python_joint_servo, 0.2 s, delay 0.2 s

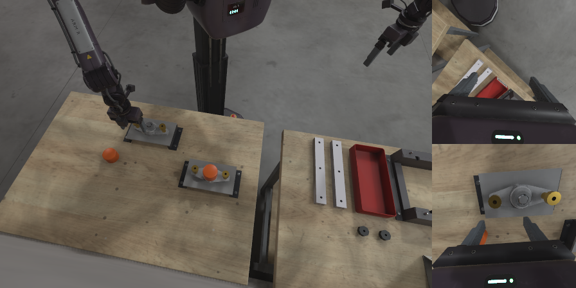R joints 56 120 -102 120 -46 -5 124, 164 -505 117, 0 0 -100, 62 79 0, 80. L joints -29 133 22 101 -67 33 128, 470 374 350, 0 0 -100, 0 100 0, 110. Torso joints 881. Base. Camera 744 -451 896, -40 23 -89, 48 87 1
right.servo_j([0.985, 2.088, -1.783, 2.089, -0.794, -0.079, 2.168])
right.gripper.move(0.080)
left.servo_j([-0.507, 2.322, 0.377, 1.771, -1.166, 0.574, 2.226])
left.gripper.move(0.110)
torso.move(0.881)
base.move(0.000, 0.000, 0.000)

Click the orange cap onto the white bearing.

right.servo_j([0.971, 1.957, -1.802, 1.717, -0.755, 0.110, 1.930])
left.servo_j([-0.505, 2.322, 0.376, 1.771, -1.167, 0.574, 2.226])
